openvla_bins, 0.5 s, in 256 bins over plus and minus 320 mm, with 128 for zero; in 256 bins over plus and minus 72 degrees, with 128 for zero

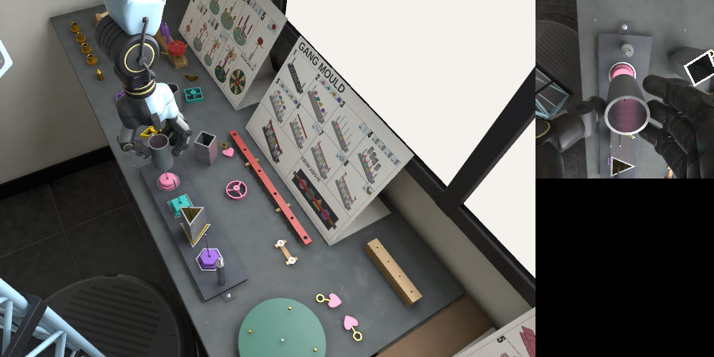R -246 -76 942, -3 54 84, 86 -41 29, 42, tips 0 -32 176, 30 28 177, 0 33 178, -30 28 178. Camera 905, 6 -57 -82

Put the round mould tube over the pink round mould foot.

127 137 141 128 128 128 46 128 128 128 128 128 128 128 128 128 128 128 128
